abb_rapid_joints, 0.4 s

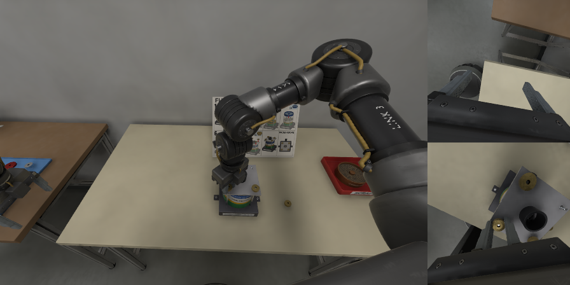R joints 103 20 -110 124 -71 1 164, 418 -142 1013, 0 0 -100, 46 -89 0, 25. L joints 108 57 -122 96 -72 8 21, 501 470 1012, 0 0 -100, 96 -28 0, 110. Torso joints 820. Base. Camera 130 -19 1520, 70 -17 -69, -24 -97 0
T_ROB_R: MoveAbsJ [102.6,20.2,-109.7,123.8,-70.9,1.4,164.3], vmax, fine, tool0;
T_ROB_R: g_MoveTo 24.6;
T_ROB_L: MoveAbsJ [108.4,56.7,-122.2,95.7,-72.5,8.1,21.0], vmax, fine, tool0;
T_ROB_L: g_MoveTo 110.0;
Set_torso [820.0];
Set_base [0.0,0.0,0.0];

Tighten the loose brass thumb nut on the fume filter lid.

T_ROB_R: MoveAbsJ [102.6,20.1,-109.8,123.8,-70.8,1.4,161.0], vmax, fine, tool0;
T_ROB_R: g_MoveTo 39.6;
